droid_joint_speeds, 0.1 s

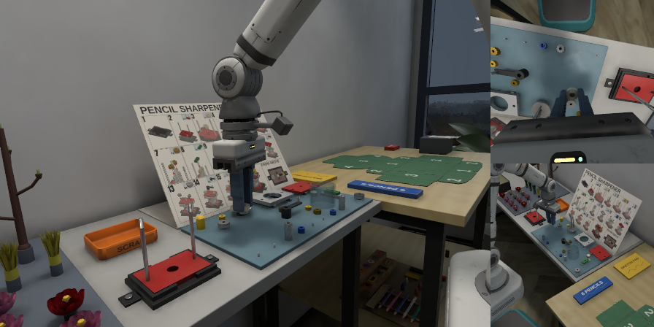R joints -6 16 120 0 44 1, 493 41 72, 1 0 -100, -8 100 0, 21. Torso joints 390. Camera 184 458 245, 57 -80 -19, -82 -58 -5

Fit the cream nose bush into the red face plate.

[-0.46, -0.10, -0.29, -0.03, 0.40, -0.38, 1.00, 0.000]
